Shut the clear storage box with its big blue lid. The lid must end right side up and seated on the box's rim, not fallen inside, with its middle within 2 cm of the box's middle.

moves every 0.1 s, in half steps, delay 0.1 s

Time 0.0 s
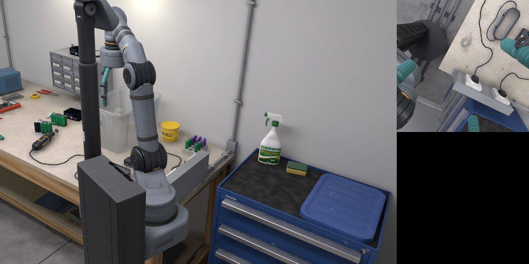C526 R432637586500600500436500576128e459598548

hold
B501496500
B504486500
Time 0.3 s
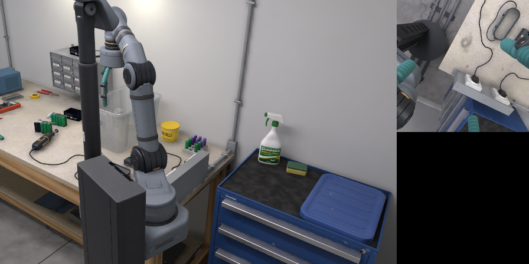C526 R432637586501600500436501576128e459598547

B509472500
B513460500
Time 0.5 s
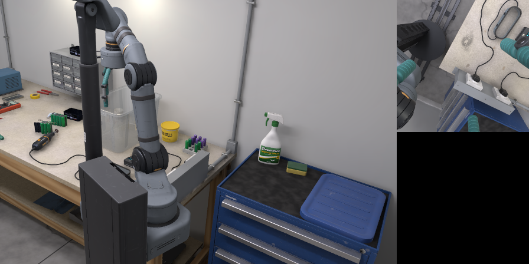C526 R436638583501600499435501576128e464598544

B516451500
B517445501
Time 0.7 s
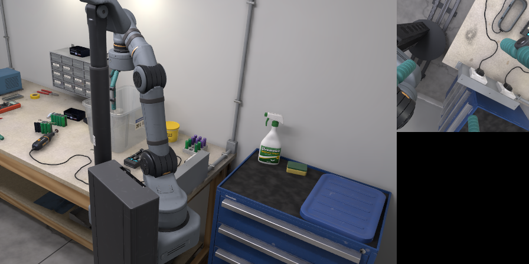C526 R447637577501600500436501576128e474598538

B517444501
B517447500
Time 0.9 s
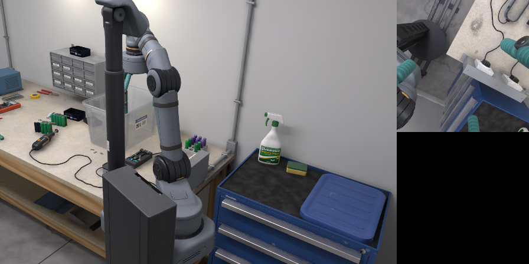C526 R458637570500600500435501576128e485598531

B515453500
B512463500
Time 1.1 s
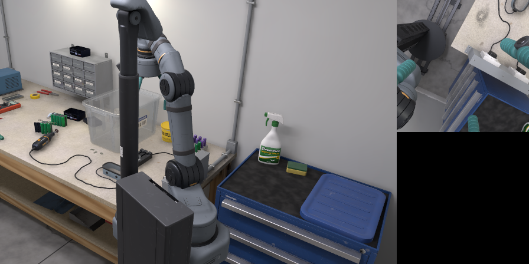C526 R468637563500600500435500576128e495598525

B508474501
B504488501
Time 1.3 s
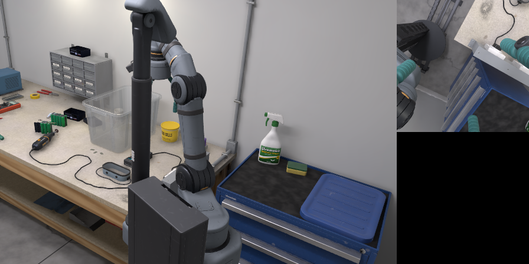C526 R474637560500600500435500576128e501598522

hold
hold
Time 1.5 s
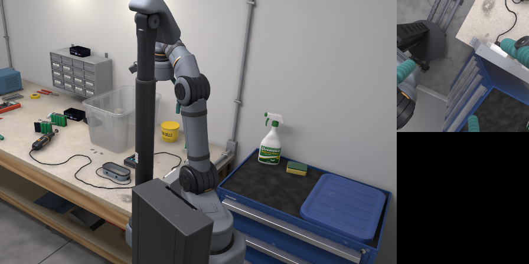C526 R474637560500600500435500576128e501598521

hold
hold
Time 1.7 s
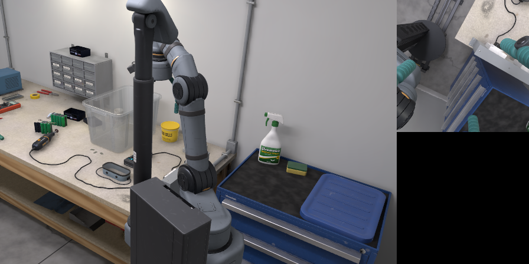C526 R473637561501600500435501576128e501598522

hold
hold
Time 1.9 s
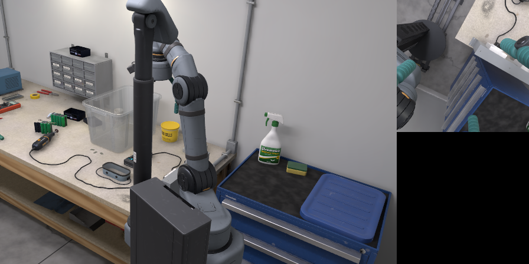C526 R474637560500600500435500576128e501598522

hold
hold
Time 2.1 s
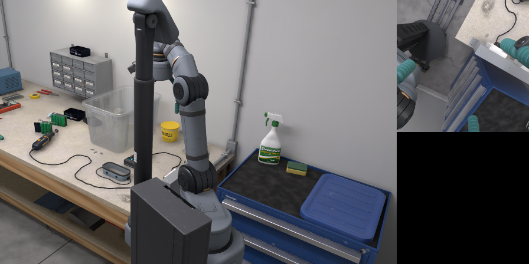C526 R474637560500600500435500576128e501598521

hold
R521504503500498500460
